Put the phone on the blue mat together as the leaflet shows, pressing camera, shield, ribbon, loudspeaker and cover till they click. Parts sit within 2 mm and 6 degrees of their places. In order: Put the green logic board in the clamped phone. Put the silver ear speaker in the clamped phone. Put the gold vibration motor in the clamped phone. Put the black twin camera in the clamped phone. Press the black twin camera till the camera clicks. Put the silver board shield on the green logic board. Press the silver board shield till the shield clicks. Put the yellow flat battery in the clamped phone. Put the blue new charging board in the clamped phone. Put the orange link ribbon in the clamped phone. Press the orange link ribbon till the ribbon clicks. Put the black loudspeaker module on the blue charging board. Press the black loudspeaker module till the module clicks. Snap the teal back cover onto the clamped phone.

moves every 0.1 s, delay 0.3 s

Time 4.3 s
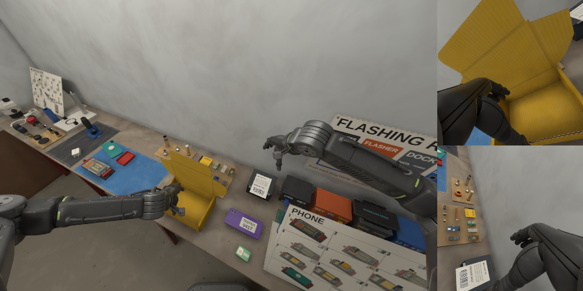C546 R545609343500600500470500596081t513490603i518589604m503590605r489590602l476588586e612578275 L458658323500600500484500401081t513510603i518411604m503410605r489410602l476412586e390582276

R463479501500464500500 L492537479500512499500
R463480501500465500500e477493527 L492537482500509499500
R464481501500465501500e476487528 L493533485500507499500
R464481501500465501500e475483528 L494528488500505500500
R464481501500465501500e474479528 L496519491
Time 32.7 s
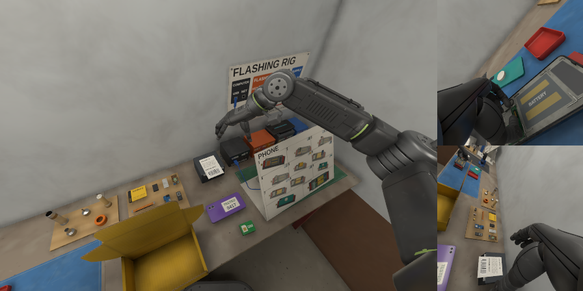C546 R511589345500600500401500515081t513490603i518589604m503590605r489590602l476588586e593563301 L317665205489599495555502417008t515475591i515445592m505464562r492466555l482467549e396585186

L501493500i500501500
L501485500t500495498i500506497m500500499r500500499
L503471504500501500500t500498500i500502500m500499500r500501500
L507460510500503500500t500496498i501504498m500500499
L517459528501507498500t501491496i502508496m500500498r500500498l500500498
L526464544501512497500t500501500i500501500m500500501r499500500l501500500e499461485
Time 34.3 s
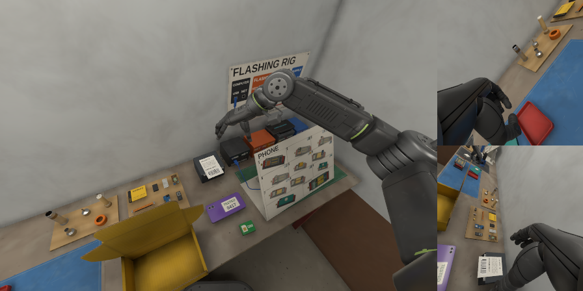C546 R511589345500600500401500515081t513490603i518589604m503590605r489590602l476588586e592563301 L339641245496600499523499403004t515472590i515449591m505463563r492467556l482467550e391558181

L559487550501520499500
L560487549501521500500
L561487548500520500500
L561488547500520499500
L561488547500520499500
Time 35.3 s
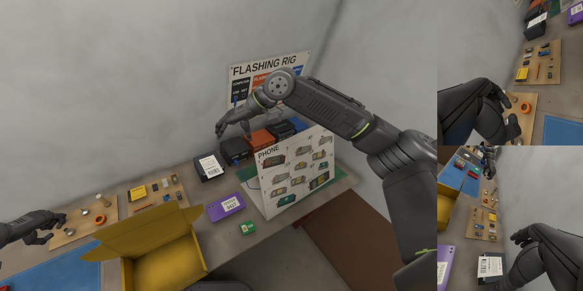C546 R511588344500600500401500515081t513490603i518589604m503590605r489590602l476588586e592563300 L387629291499600500464499407004t515472590i515449591m505463563r492467556l482467550e374545210

L562533527501532500500
L560540523501533500500e501528572
L557546520501532500500e508529573
L552550517501528500500
L537552511501520500500
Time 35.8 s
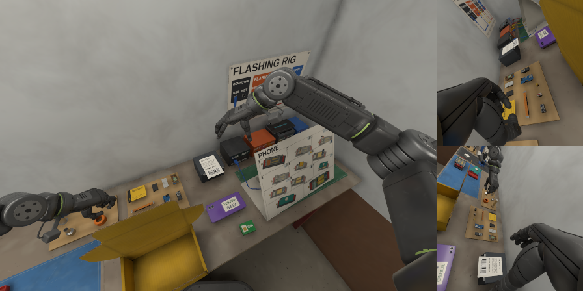C546 R511588344500600500401500515081t513490603i518589604m503590605r489590602l476588586e592563300 L410635305500600499433499426004t515472590i515449591m505463563r492467556l482467550e370553230

L521550505501511500500
L508535501
L502518499
hold
L500500499
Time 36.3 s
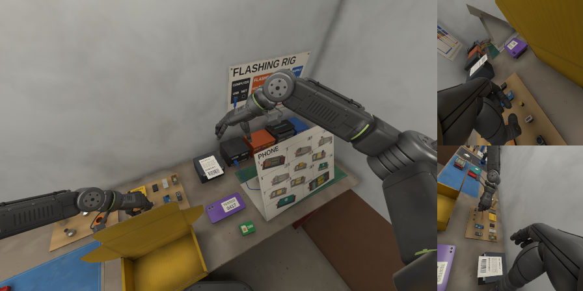C546 R511590344500600500401500515081t513490603i518589604m503590605r489590602l476588586e593563300 L429659312500600500411500455004t515472590i515449591m505463563r492467556l482467550e375569257

hold
hold
L500510500499501500500
L500520500
L500523499
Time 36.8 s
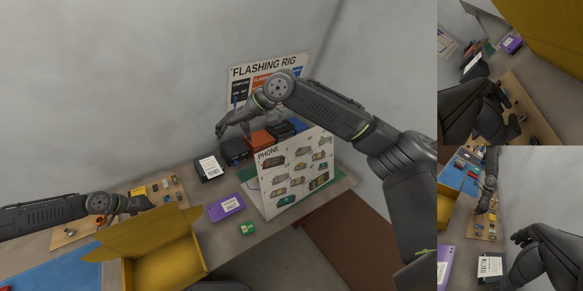C546 R511589344500600500401500515081t513490603i518589604m503590605r489590602l476588586e593563300 L429662312500600501411500455004t515472590i515449591m505463563r492467556l482467550e376570258

L501518499
hold
L501504499
hold
L500500499500500501500
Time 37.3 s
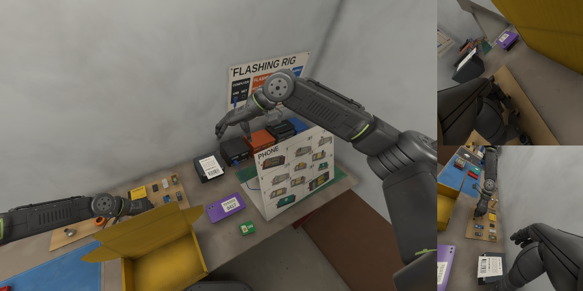C546 R511590344500600500401500515081t513490603i518589604m503590605r489590602l476588586e593563300 L429669312500600499410500456004t515472590i515449591m505463563r492467556l482467550e378574259

hold
hold
Lt500501500
hold
Lt499494500i500504500
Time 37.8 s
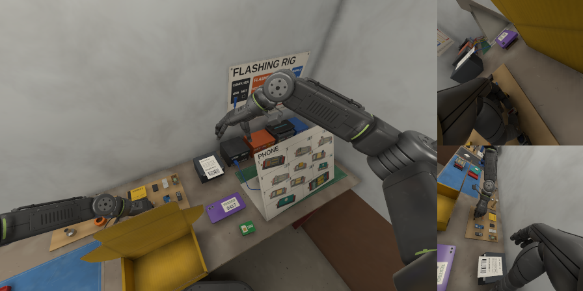C546 R511589344500600500401500515081t513490603i518589604m503590605r489590602l476588586e593563300 L429670312500600499410499456004t515472590i515449591m505463563r492467556l482467550e378574260

L501499499t499495500
Lt500496500i500505500
Lt500502500i500501500
Lt501499499i501502499m500500499r500500499l500500499
Lt501497498i501503498m500500497r500500497l501500498
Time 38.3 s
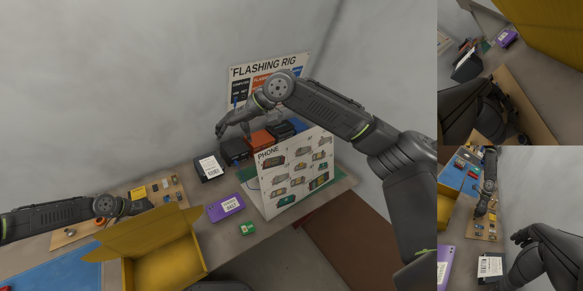C546 R511589344500600500401500515081t513490603i518589604m503590605r489590602l476588586e593563300 L429670312500600499410499456000t514469590i515451592m505463563r492467556l482467550e378574260

hold
Lt500496498i500503498m500500497l501500498
Lm500500497r500500498l500500498
Lr500500498l500500498
Lm500500497r500500498l500500498
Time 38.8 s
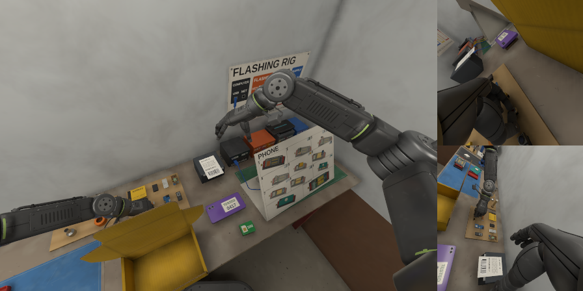C546 R511589344500600500401500515081t513490603i518589604m503590605r489590602l476588586e593563300 L429670312500600499410499456000t514469590i516452591m505463560r492467553l483467548e378574260

Lr500500498l500500498
L501498499
L501493499t501497499m500499498r499499499l500499499
L500485499
L498468499500499500500
